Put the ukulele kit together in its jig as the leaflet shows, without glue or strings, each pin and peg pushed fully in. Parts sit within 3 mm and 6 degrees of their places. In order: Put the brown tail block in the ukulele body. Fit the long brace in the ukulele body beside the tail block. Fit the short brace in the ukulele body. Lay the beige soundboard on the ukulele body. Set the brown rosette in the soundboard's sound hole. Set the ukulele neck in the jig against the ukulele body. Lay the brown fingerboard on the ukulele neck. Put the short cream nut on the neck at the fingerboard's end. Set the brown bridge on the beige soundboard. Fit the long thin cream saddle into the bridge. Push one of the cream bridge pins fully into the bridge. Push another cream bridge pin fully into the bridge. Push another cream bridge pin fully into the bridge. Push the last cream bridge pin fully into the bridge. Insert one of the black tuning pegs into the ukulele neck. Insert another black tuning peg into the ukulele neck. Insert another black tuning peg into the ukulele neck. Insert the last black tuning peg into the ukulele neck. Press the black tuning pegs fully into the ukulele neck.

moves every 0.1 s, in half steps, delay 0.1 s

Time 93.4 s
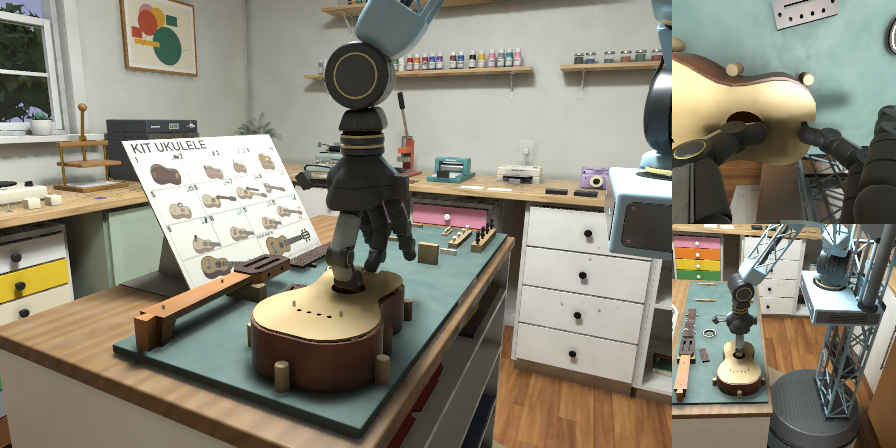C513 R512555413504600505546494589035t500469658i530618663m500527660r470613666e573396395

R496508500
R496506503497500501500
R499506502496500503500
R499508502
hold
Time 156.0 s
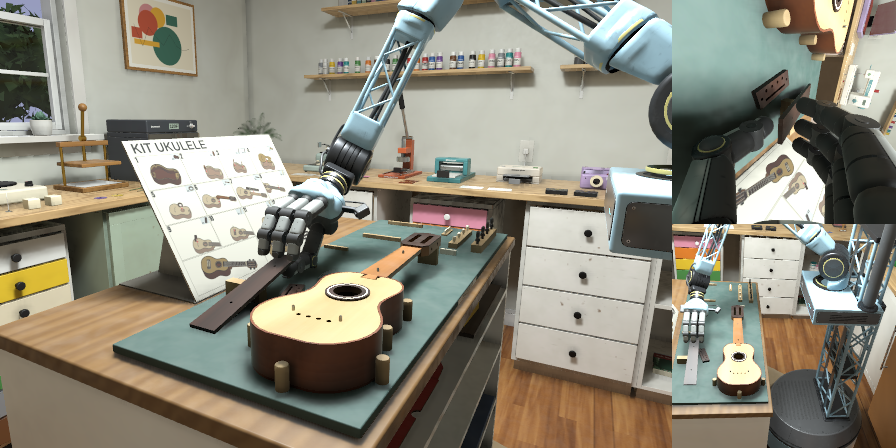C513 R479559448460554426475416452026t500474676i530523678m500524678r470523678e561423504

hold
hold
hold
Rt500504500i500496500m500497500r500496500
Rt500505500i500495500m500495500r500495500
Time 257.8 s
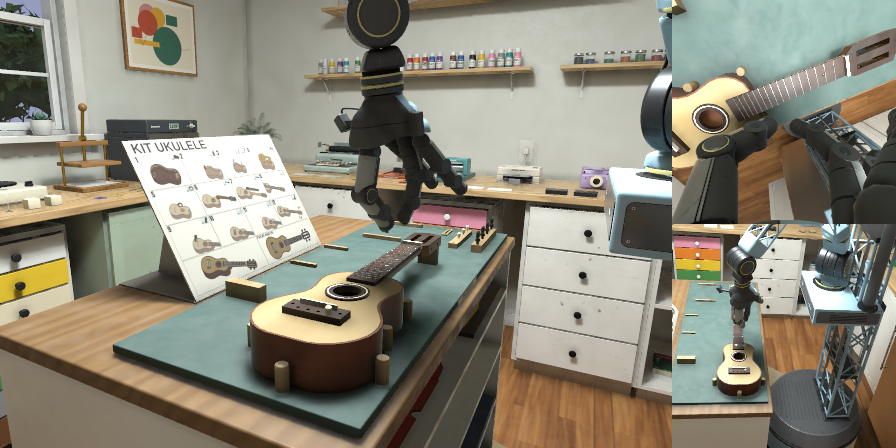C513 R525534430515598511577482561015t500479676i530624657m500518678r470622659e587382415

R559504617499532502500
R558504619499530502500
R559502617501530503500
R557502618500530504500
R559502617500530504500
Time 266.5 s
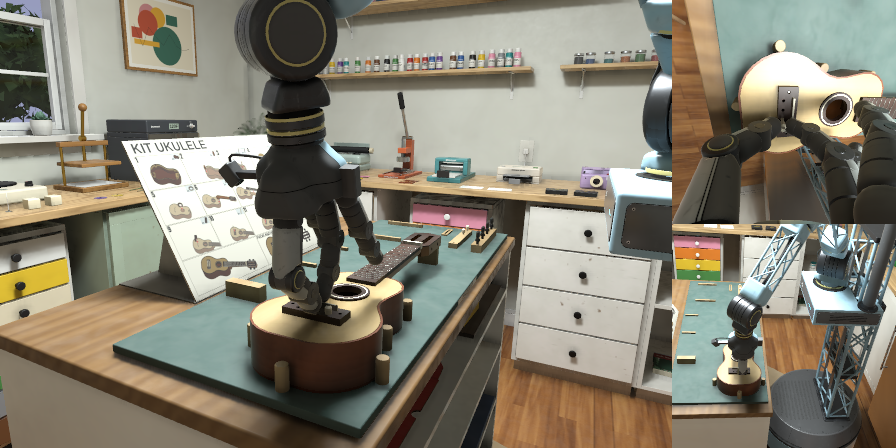C513 R496548380511598520544478587003t500485675i530595676m500511678r470603674e566403391

R496506500505500498500
R496506498504500497500
hold
hold
hold
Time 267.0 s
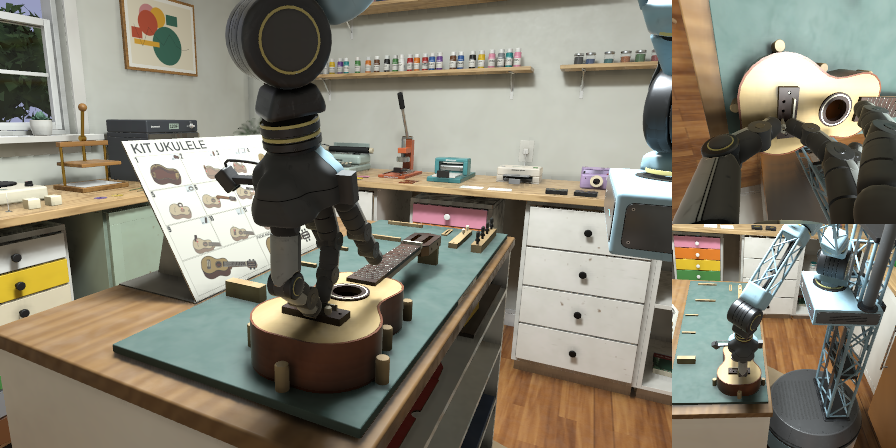C513 R496549380512597523543474586003t500485675i530595676m500511678r470603674e566404389

Rt500504498m500493497r500503498
Rt500501500m500499500r500501500
Rt500499500m500501500
hold
Rt500499500m500500499
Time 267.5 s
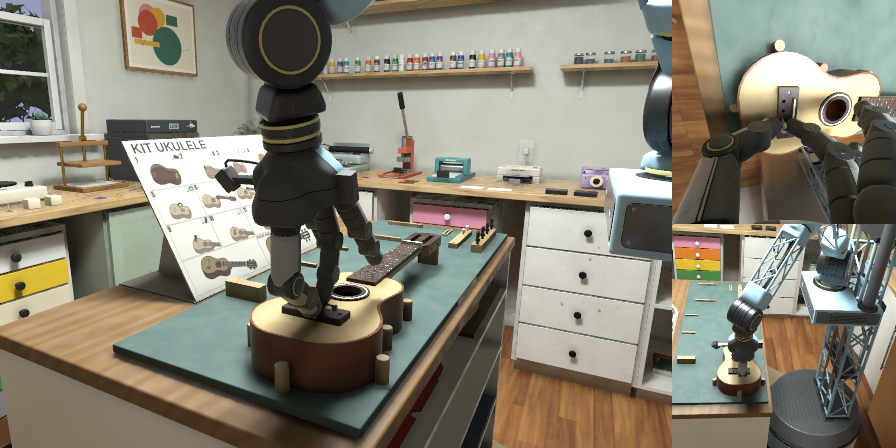C513 R496549380512597523543474586005t500484676i530595676m500513679r470602674e566404389

Rt500499500m500501500r500498501
Rt500496500i500505497m500504500r500503498
Rt500496500m500504500
Rt500497500i500506497
Rt500499500i500509495r500507496
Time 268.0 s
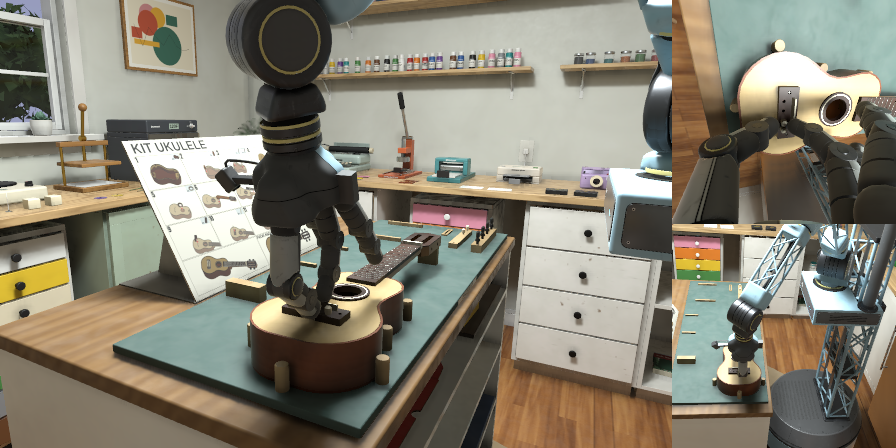C513 R496549380512597523543474586011t500481676i530598674m500515678r470604672e566404389

Rt500501500i500514492r500513491
Ri500516490r500513491
Ri500514490r500509493
Ri500511491r500506495
Ri500508494r500505496
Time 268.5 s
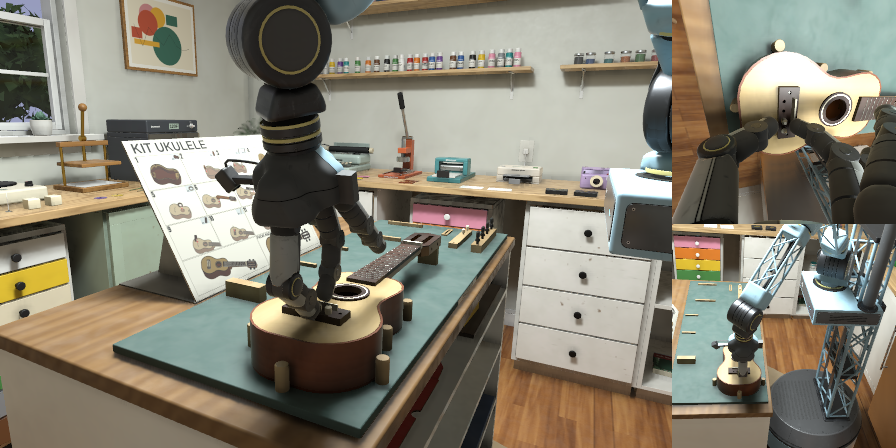C513 R496549380512597523543474586013t500481676i530616664m500517678r470617664e566404389

R498498504
R503486508i500503498r500505496
R505480516r500504496
R510486525
R511498526r500503497
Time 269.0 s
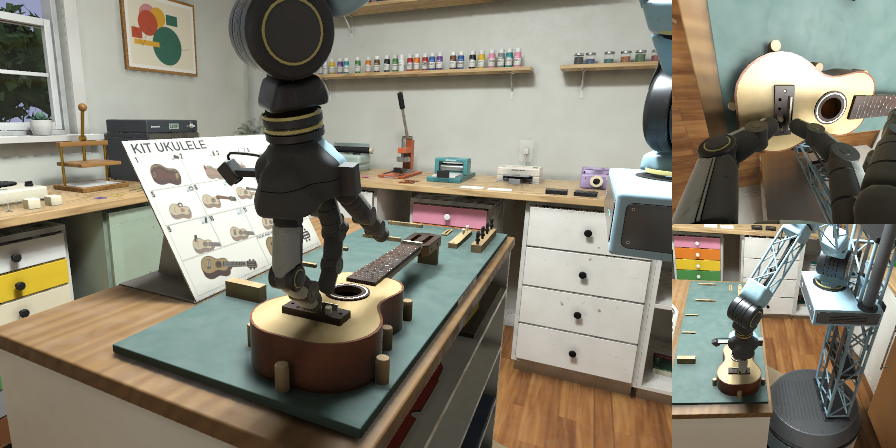C513 R497546381512597523543474586013t500481676i530625657m500517678r470622659e567403390

R507504517r500504496
R499504506
R496506503
R497508501r500503497
hold
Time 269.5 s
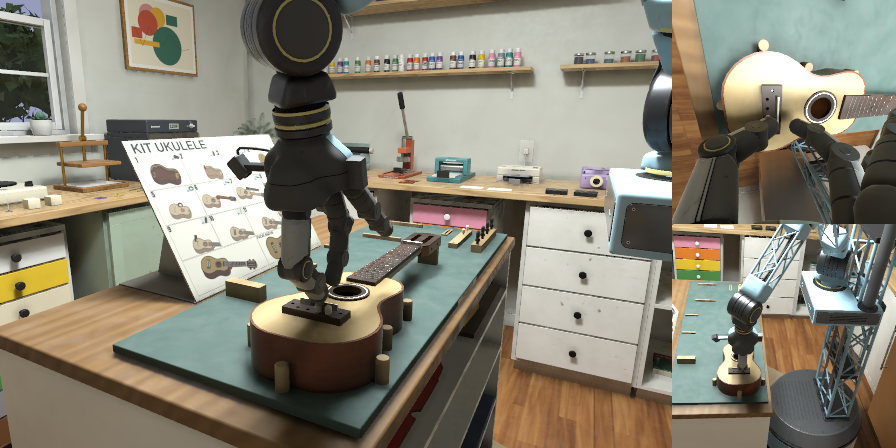C513 R498546385512597523543474586012t500481675i530625657m500517678r470622660e568401391

Rt500499501
hold
Rt500498501r500503497
R500494504t500497501m500501500
R505464512500498500500t500496501
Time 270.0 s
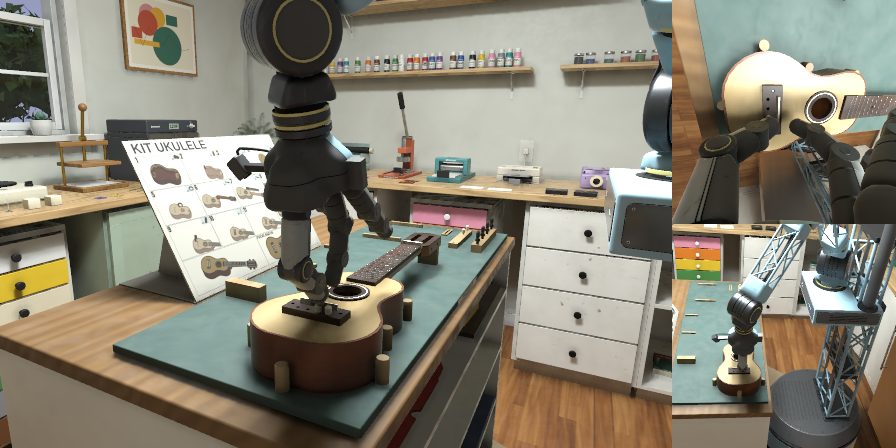C513 R498546385512597522543475586012t500482676i530625657m500517678r470620661e568401391

R516440530500492500500t500498501r500503497
R535444567497484501500t500499500
R551468598497476501500r500503497
R559488613496472500500t500501500r500503497
R563496615496472500500r500503497
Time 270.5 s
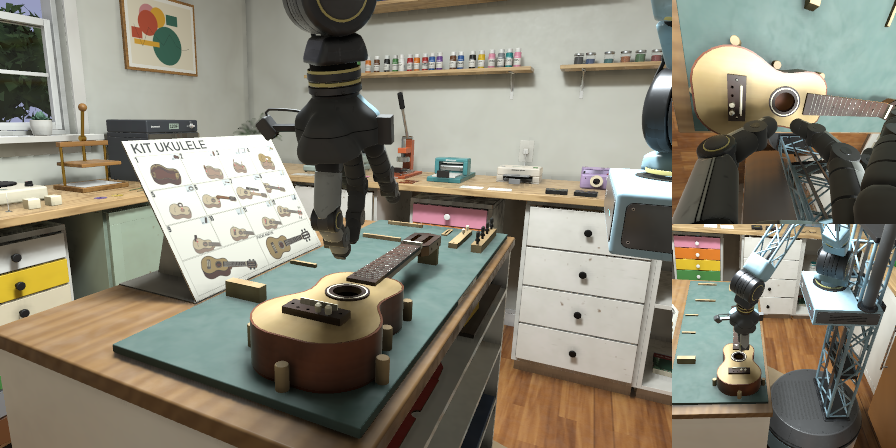C513 R506535400508597522532476592015t500479676i530625657m500518678r470618663e578391401

R563500615497472501500t500501500r500503497
R561502614497472501500
R561502614497472501500r500505496
R560502616496474498500
R562502617496474498500
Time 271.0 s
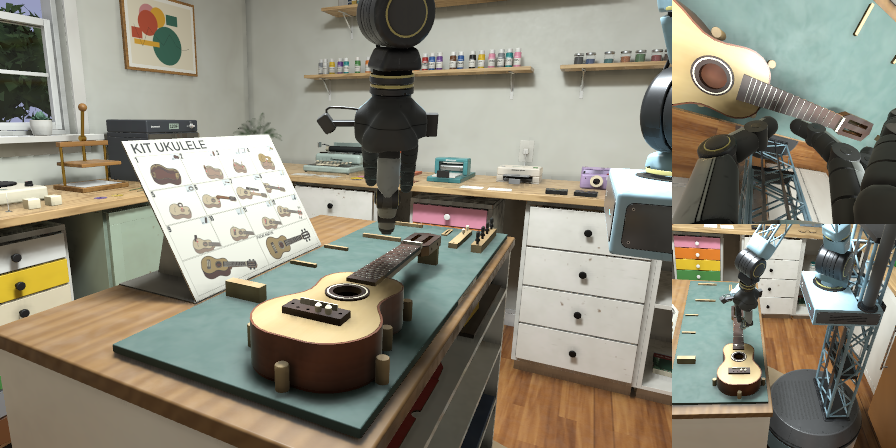C513 R522534429501598519508481598015t500480676i530625657m500518678r470617664e591381418

R560502616496472500500r500505496
R561504614497472501500r500504496
R561502614498472499500
R561502614498472499500r500504496
R560502616496474498500r500503497
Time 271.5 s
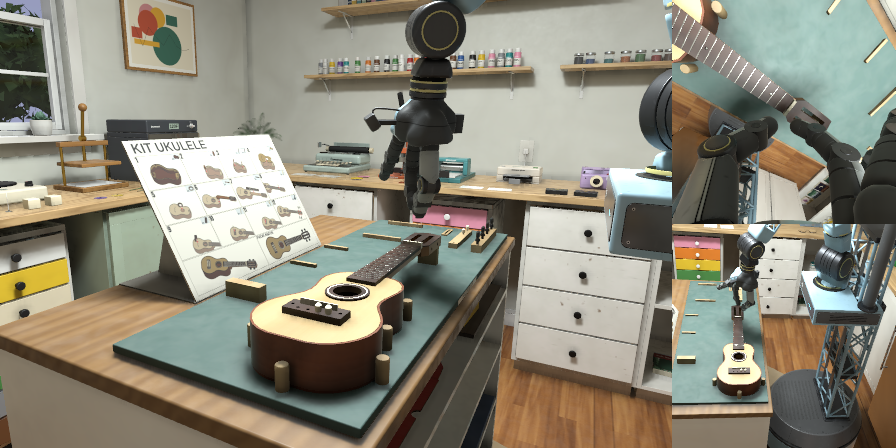C513 R538534458497599515483485597015t500480676i530625657m500518678r470621661e603375432

R558504610496474498500
R554504606499474497500
R553502603499474497500r500503497
R553502603499476497500
R553502603499476497500r500503497
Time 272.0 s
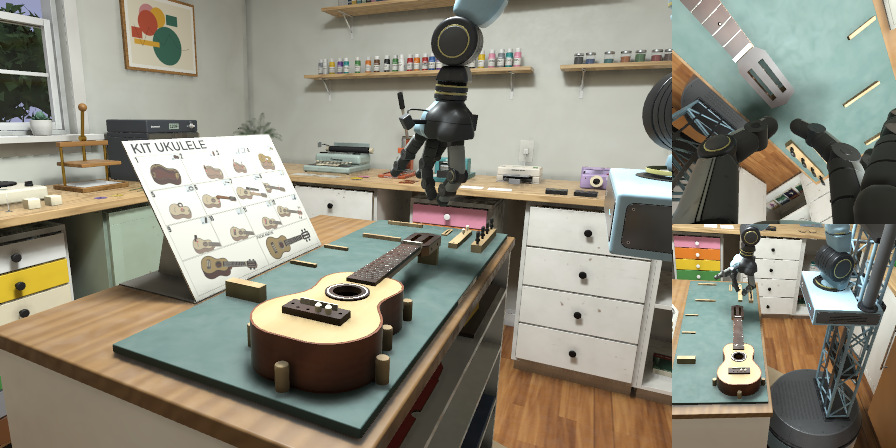C513 R552534486495599511461488591015t500480676i530625657m500518678r470619662e609374443

R552504600499476497500r500503497
R552502600499476497500r500503497
R554504601497476496500r500503497
R553504603497476496500r500503497
R552510600499476497500
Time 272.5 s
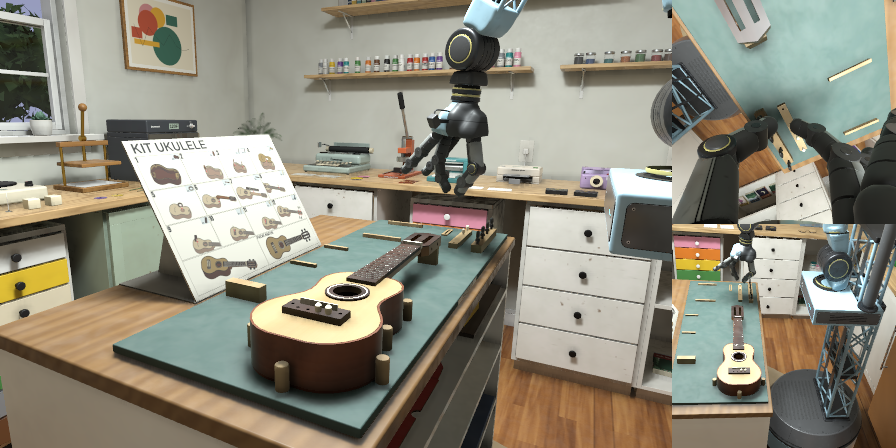C513 R566534511495600507441491581015t500480676i530625657m500518678r470617664e610375452

R550518600499476497500r500505496
R549544590499478497500r500506495
R542570582499482497500
R527590554501488498500r500505496e470530577
R513596527r500505496e472532569
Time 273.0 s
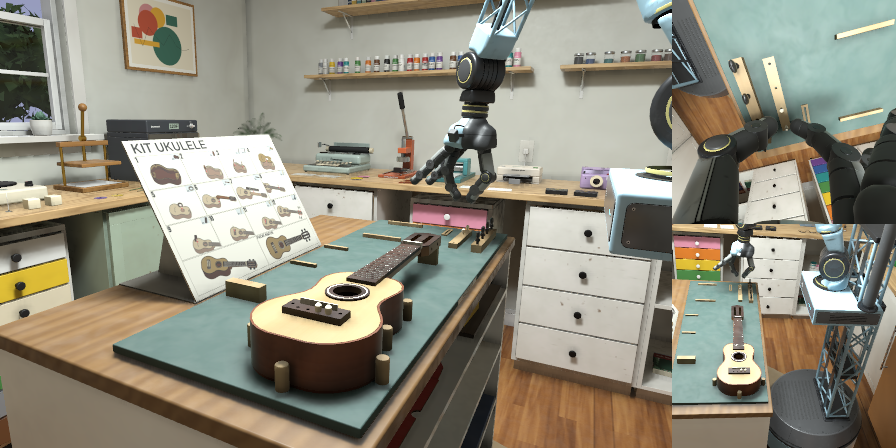C513 R578545534495600504427494568015t500480676i530625657m500518678r470619662e603380471

R502584505r500505496
R500564500r500503497
R498536499
R498516499500500500500r500502498
hold
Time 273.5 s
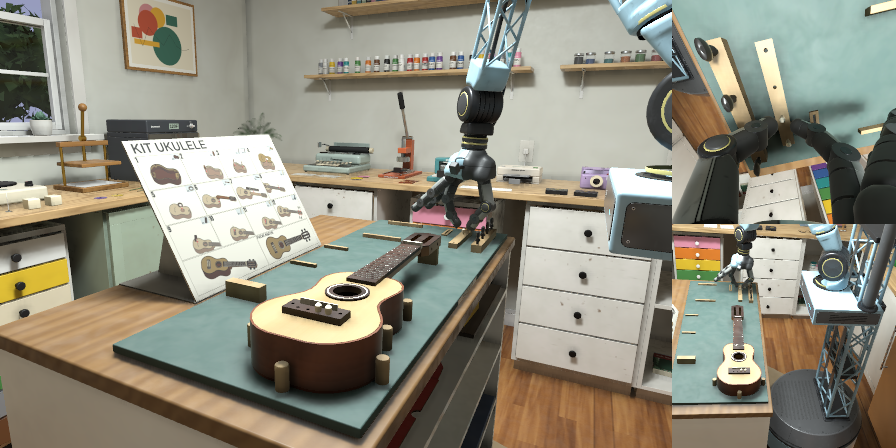C513 R579561536495600504426494567015t500480676i530625657m500518678r470624658e595389486

hold
R498518499
R498530499
R498526499
R497512501
hold
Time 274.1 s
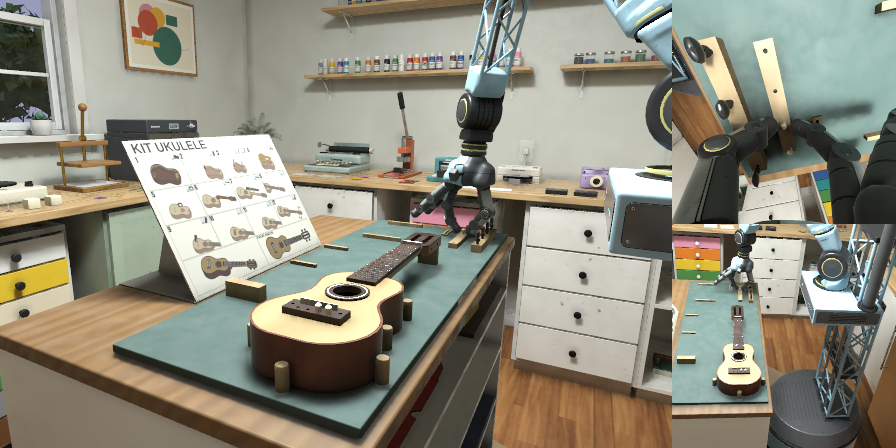C513 R579564535496600504426494567015t500480676i530625657m500518678r470625657e593391489

hold
Rt500501500m500498500
Rm500494500
hold
Rm500494500
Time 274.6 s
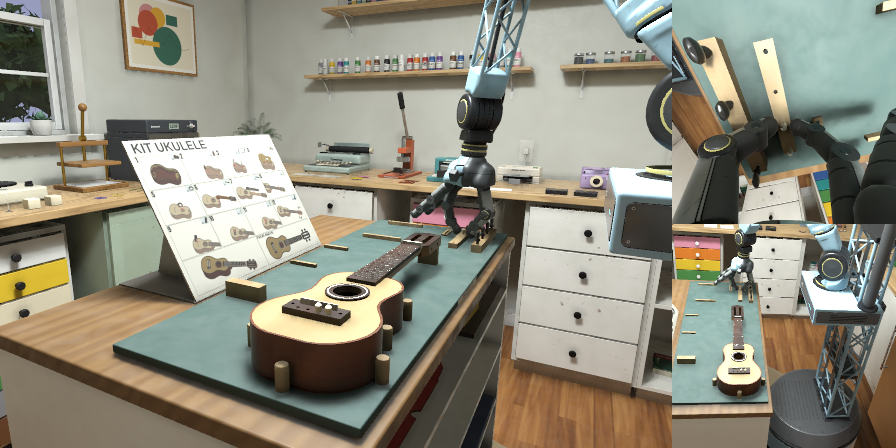C513 R579564535495600504426494567013t500480676i530625657m500516678r470625657e594391490

Rt500504499m500497499
Rt500507497i500498502m500493496r500496504
R500498500i500495504r500493506
R499474502t500506498i500493506m500492497r500493506
R496446496t500505499i500493506m500491497r500493505
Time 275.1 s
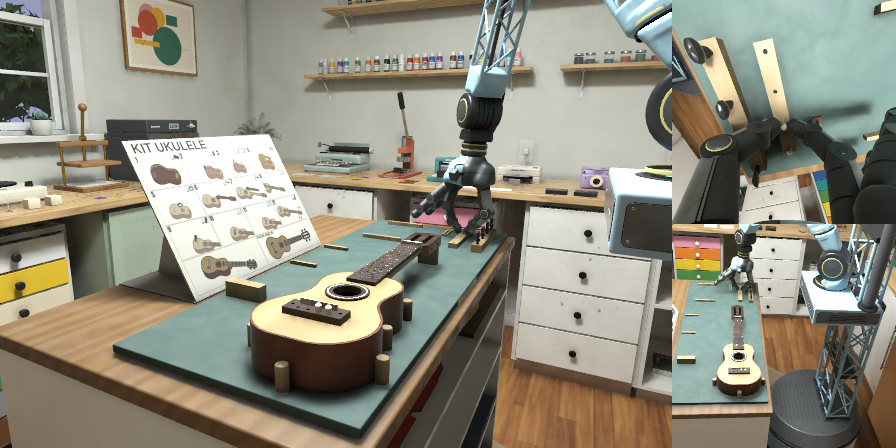C513 R579564535495600504426494567005t500484675i530621660m500513678r470620661e594391489

R480426469500508500500t500505499i500492506m500491497r500492506e556442412
R461426440500516500500t500506498i500492506r500492506e568440402
R449448418502520501500t500507497m500490496r500492505e561448410
R443472408502522501500i500493505r500492505e547462425
R441490405502524501500i500494504r500492505e536472438
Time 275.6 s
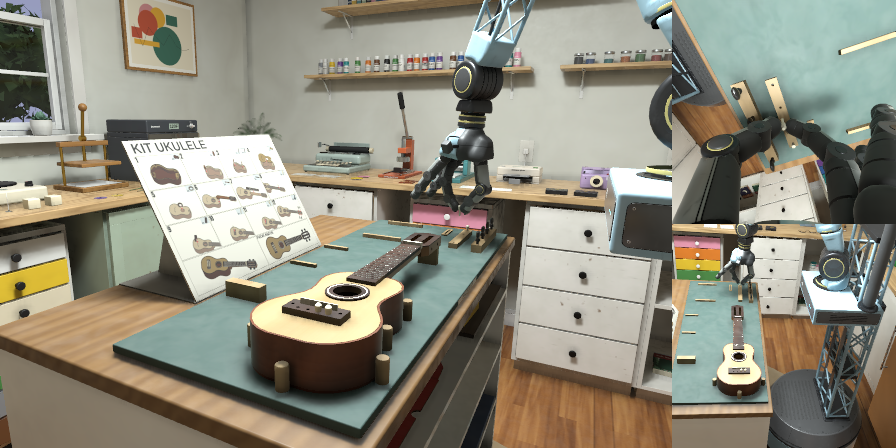C513 R572547522495600506434492575003t500485675i530611668m500511677r470609669e602381472

R441496408499524502500t500506498r500492505e532478445
R447498410499522502500e527482451
R449498418499520502500i500498501e519484449
R451500424502518501500e514484446
R453500425502518501500i500498501e512486446
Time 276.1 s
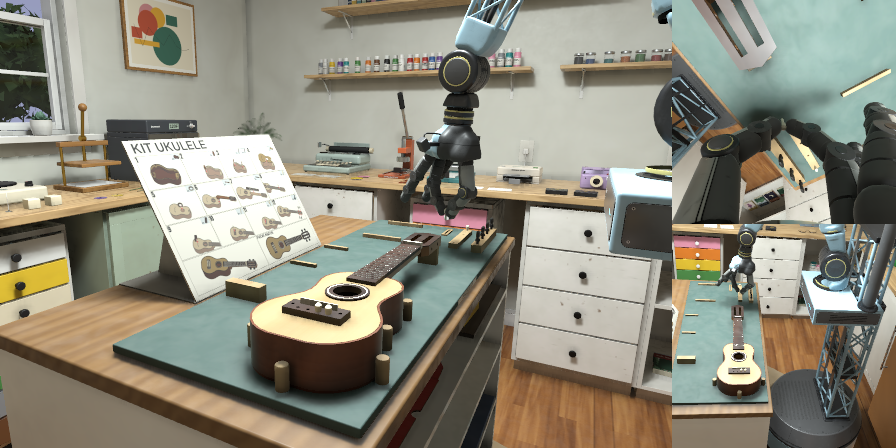C513 R559546499495600508450490586003t500485675i530605672m500511677r470600674e604378461

R454500427499518502500i500497501r500499500e512488446
R456498428499518502500e511488447
R456500428499518502500i500497502r500499500
R454498427502518501500i500495502r500497501
R453500425502518501500
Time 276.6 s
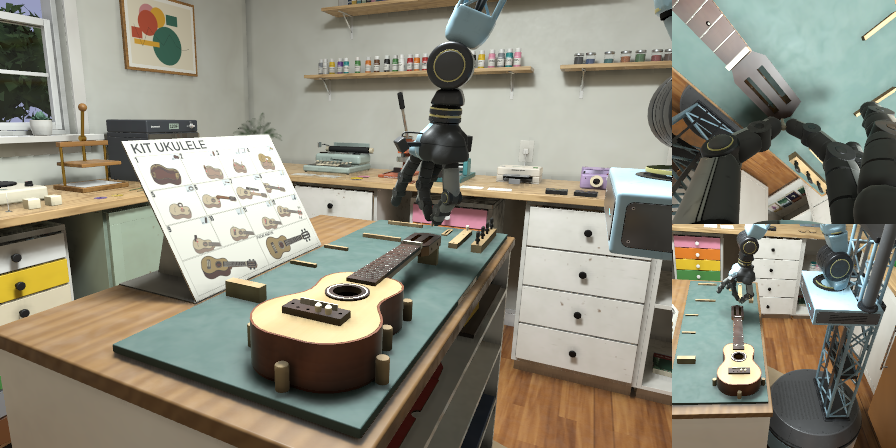C513 R548545480496599511465489593003t500485675i530602674m500511677r470598675e599377450

R452498422502518501500i500498501r500497501
R451500419500520500500i500497501r500498501
R449498416500522500500
R444498411502522501500
R440498402502524501500
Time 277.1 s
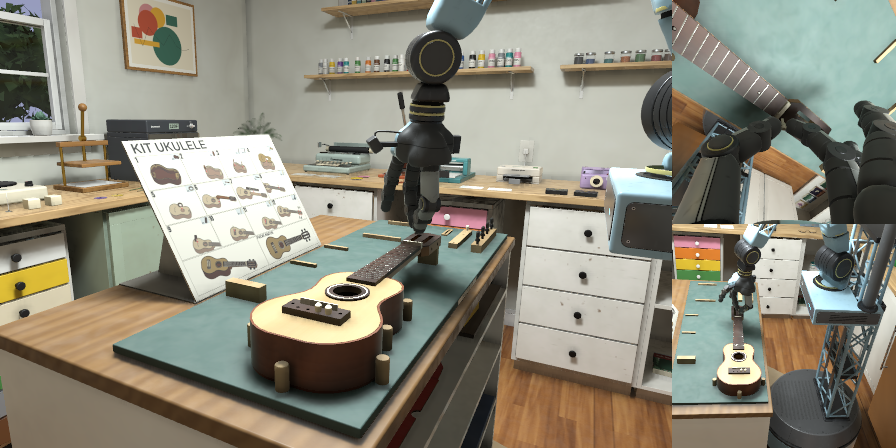C513 R536543459498599513482487598003t500485675i530595676m500511677r470595676e594378439

R435498393502526501500
R431498389502526501500
R429498383503526499500
R429498383503528499500
R427498382502528501500
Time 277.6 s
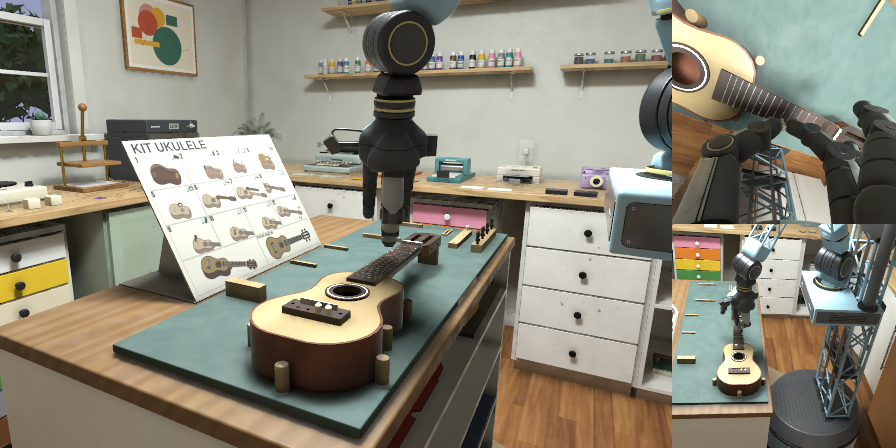C513 R520542430502599517506483598003t500485675i530594676m500511677r470595676e586382424

R429498383500528500500
R429498383501528498500
R429498383503528499500e475526443
R429500383503528499500e475530443
R435504393502526501500
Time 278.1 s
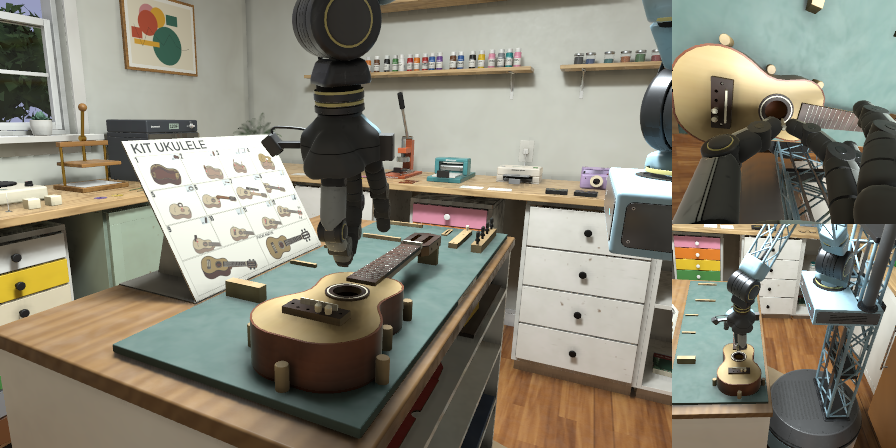C513 R503541400507598519531480593003t500485675i530594676m500511677r470595676e575390408

R441514408500524500500
R458526436500516500500
R476536468500508500500
R491528491
hold
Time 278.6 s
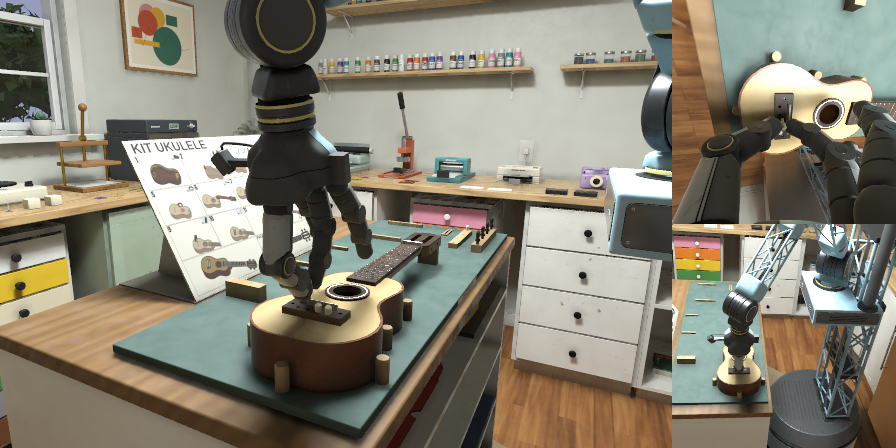C513 R493546382510598519544478587003t500485675i530594676m500511677r470595676e565401396

hold
R498504504
Rt500507498m500491497
hold
R497504501498500499500
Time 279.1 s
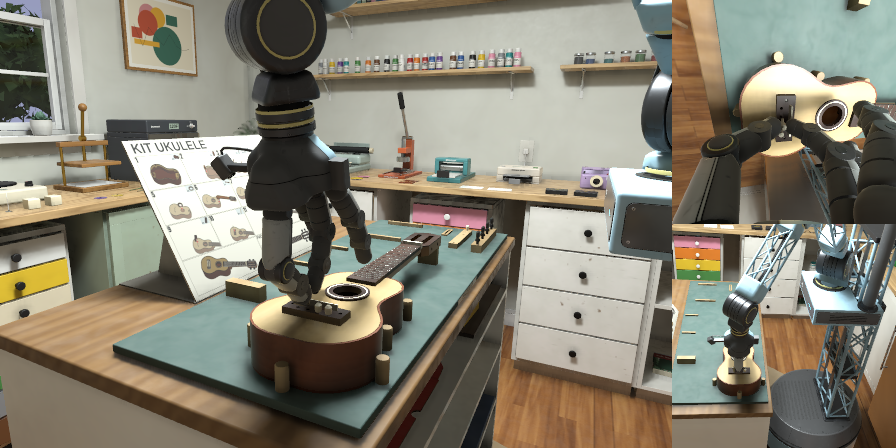C513 R493546382510598519544479587003t500485675i530594676m500512678r470595676e564402396

R497508501497500501500
R496512503497500501500
R497512501
R497510501501500498500
R497508501
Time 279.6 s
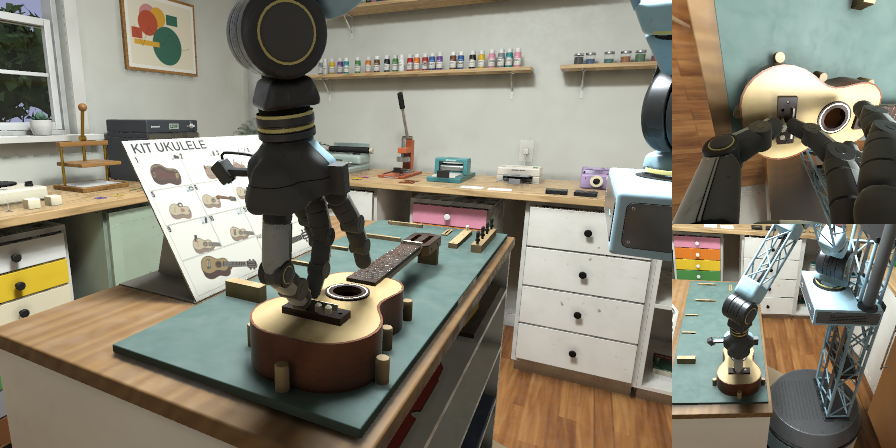C513 R493548382509598517544480587003t500486675i530594676m500512678r470595676e564402396

R497506501504500497500
R497506501505500498500
R496506498506500496500
hold
hold
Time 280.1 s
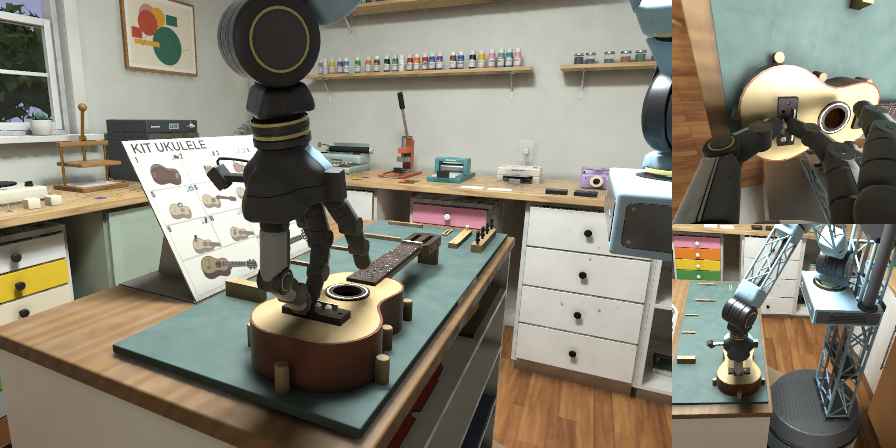C513 R493549382512597521544476587003t500486675i530594676m500512678r470595676e562404394

hold
hold
Rt500505498m500492497
Rt500502499m500497499
Rt500499500m500501500
hold
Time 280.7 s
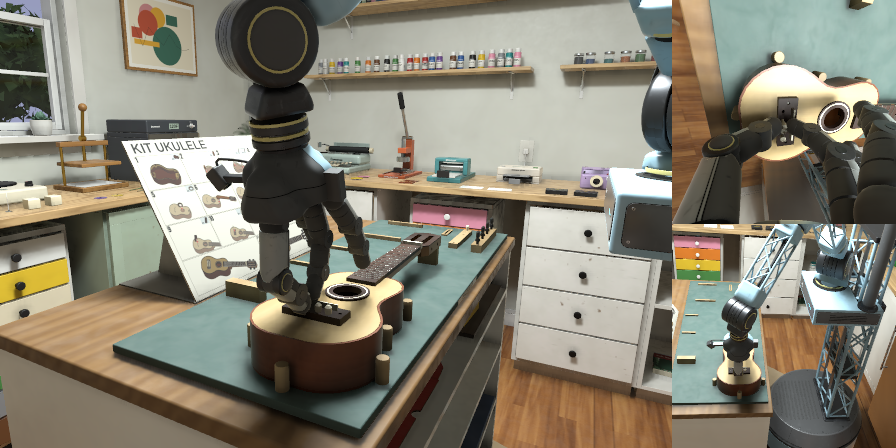C513 R493549382512597521544476587004t500485675i530594676m500513678r470595676e562405394

Rt500499500m500501500
Rt500499500
Rt500497500m500503500
Rt500497500
hold
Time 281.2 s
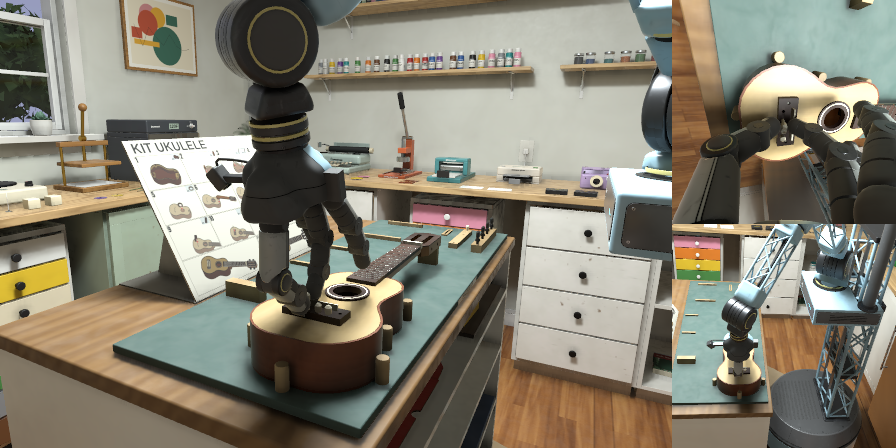C513 R493549382512597521544476587009t500483676i530594676m500515678r470595676e562405394

Rt500499500i500502499m500502500r500502499
Ri500515492r500516492
Ri500517491r500519489
Ri500517490r500518489
Rt500499500i500516489r500512492
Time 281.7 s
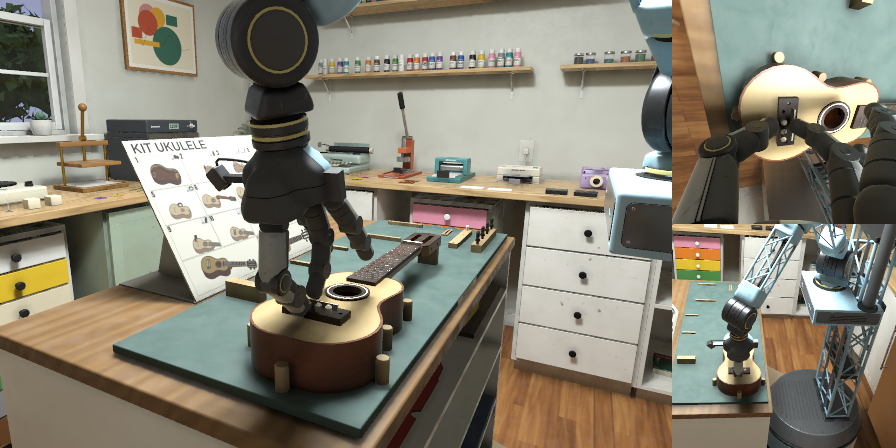C513 R493549382512597521544476587012t500481676i530608669m500517678r470610669e562405394

Ri500513490r500512491
R499502502i500510492r500508493
R502490505
R504480511r500505496
R508484520i500502499r500503497
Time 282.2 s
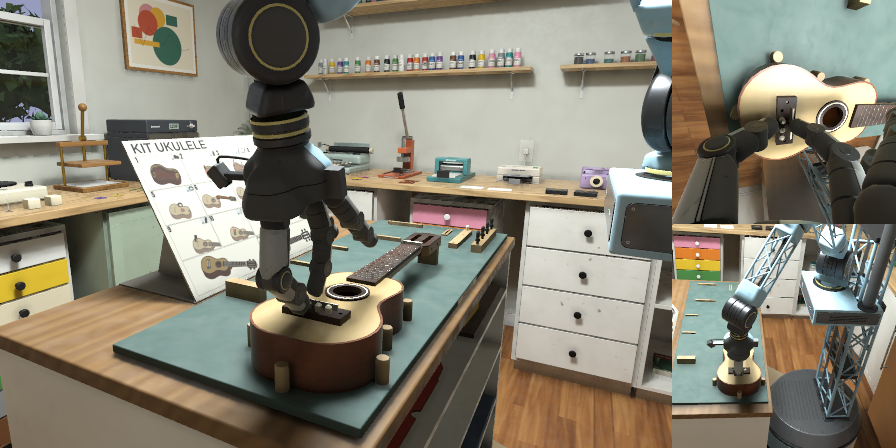C513 R493547382512597521544476587013t500480676i530623658m500517678r470620661e563404394

R511496526r500505496
R508504520r500502498
R503504508
R500506500i500501499
R498508499
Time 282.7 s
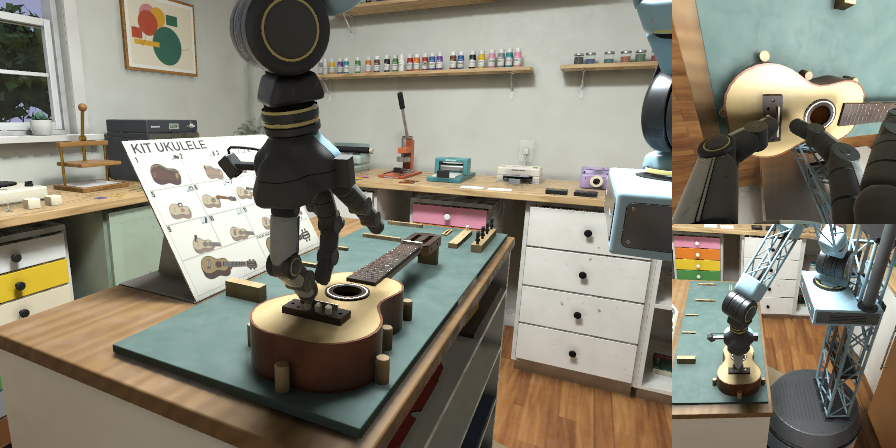C513 R495546386512597521544476587013t500481676i530623658m500517678r470624657e565401396

hold
Rt500499501
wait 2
R505472512500498500500t500497502m500501500
R513440527500494500500
R534436562497484501500t500498501
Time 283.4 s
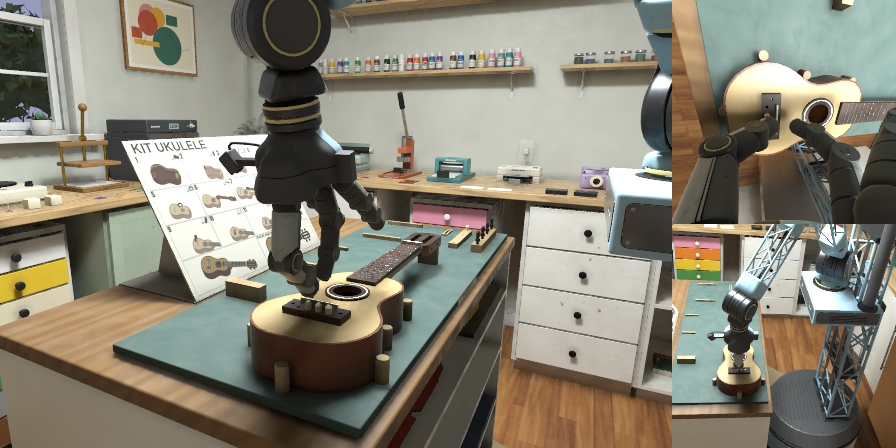C513 R496542387511597521543476587014t500480676i530623658m500518678r470625657e566400397

R554460597497474501500t500500499
R564486618497468501500t500500499
R567496619496466500500
R567500619496466500500
R567502619497466501500
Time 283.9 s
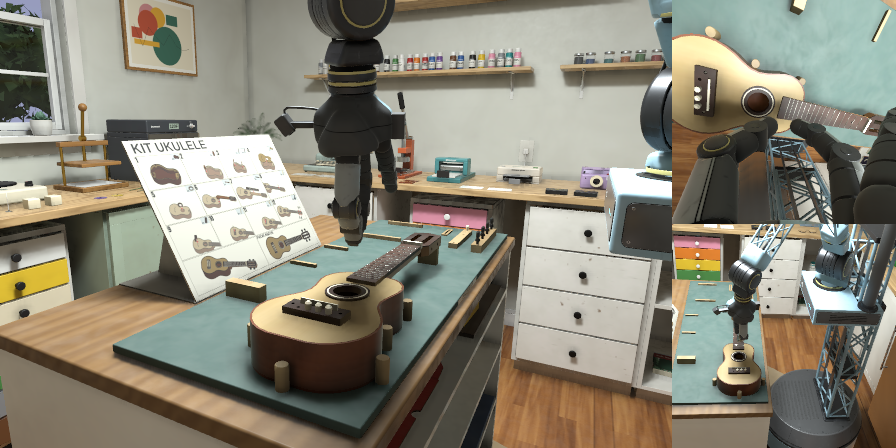C513 R510535413505598520520480596015t500480676i530623658m500518678r470625657e581386412

R567502619498468499500
R567502619498468499500
R566502621496468498500
R569502620496468498500
R567502619498468499500
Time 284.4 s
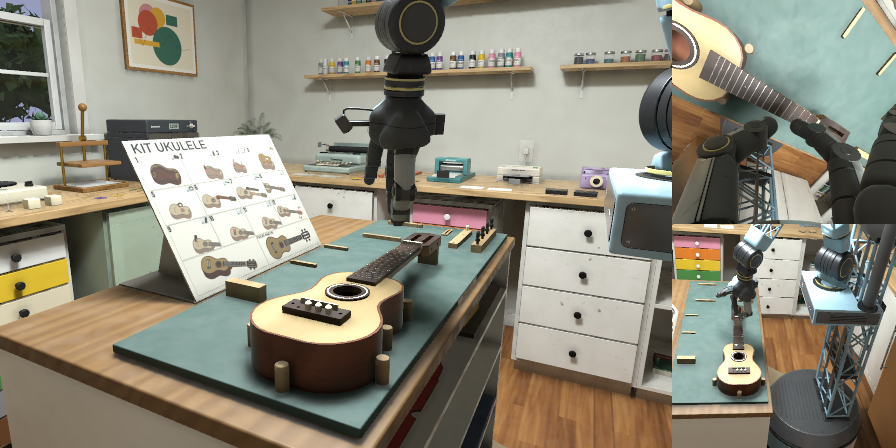C513 R527534443499599517491483598015t500480676i530623658m500518678r470625657e595378428

R566502618498466499500
R565502616498468499500
R562502612498470499500
R558502606498470499500
R556502602499472497500
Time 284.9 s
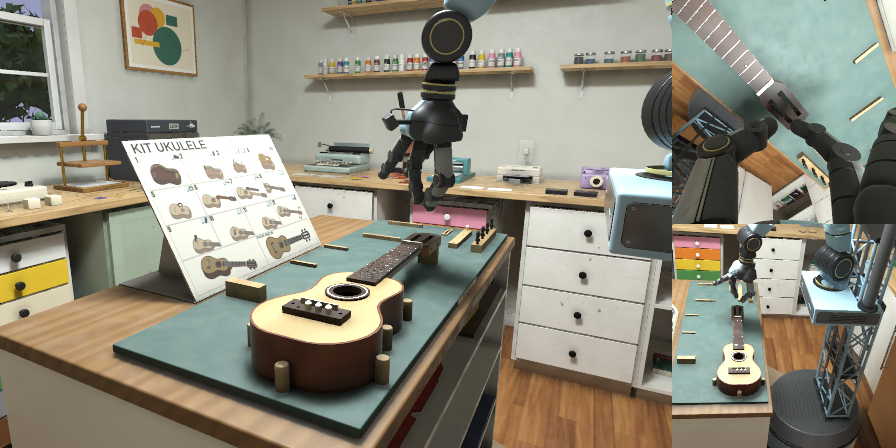C513 R544534473495599513463486592015t500480676i530623658m500518678r470625657e607374440

R556502602499472497500
R554504601499472497500
R556504602499472497500
R556502602499472497500
R557502600499472497500
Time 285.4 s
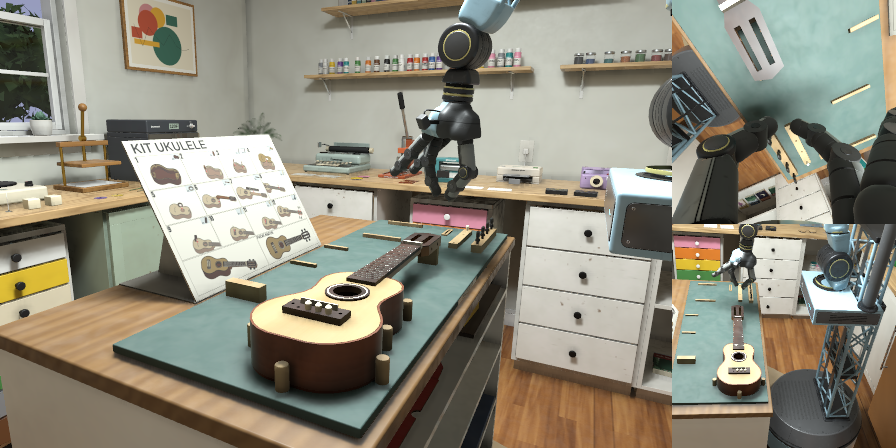C513 R558535498493599509441489580015t500480676i530623658m500518678r470625657e611374449

R557502600499472497500
R555504604499472497500
R558506608499472497500
R559508609500472496500
R560518607500472496500
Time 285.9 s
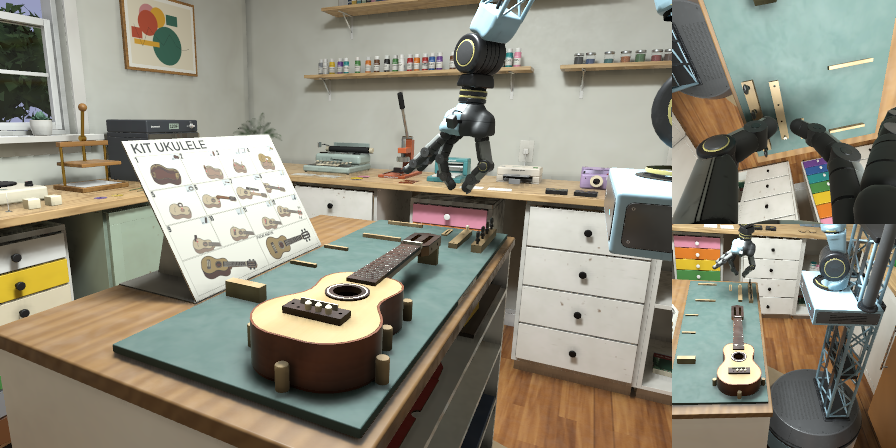C513 R573535525493600505422491562015t500480676i530623658m500518678r470625657e611376461

R555544600500472496500
R548572587499476497500
R530596556499484497500
R514600525
R502586505
